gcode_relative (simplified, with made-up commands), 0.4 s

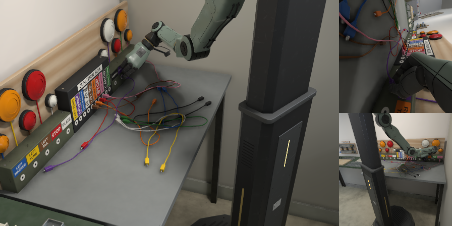R 697 0 52, 56 31 -77, -47 88 0, 3, tips 22 41 149, 21 73 149, 8 54 75, -13 52 67. Base. Camera -669 941 880, 63 -56 -54, -67 -74 -1

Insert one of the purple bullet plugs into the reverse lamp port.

G91 G1 X-2.2 Y-1.2 Z9.0 A0.0 B0.0 C0.0 S2.7
M100 (base) -0.3 0.0 0.0
